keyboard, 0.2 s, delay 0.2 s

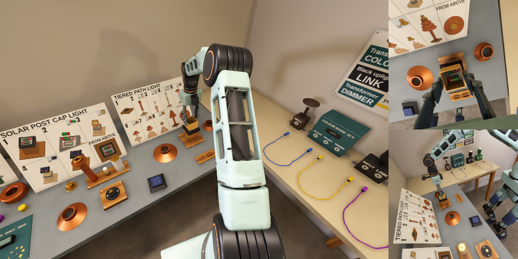R -18 589 673, 0 100 0, 85 0 52, 56. Base. Camera 744, 0 70 71, 100 0 0

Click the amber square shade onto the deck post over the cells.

> f1 x14
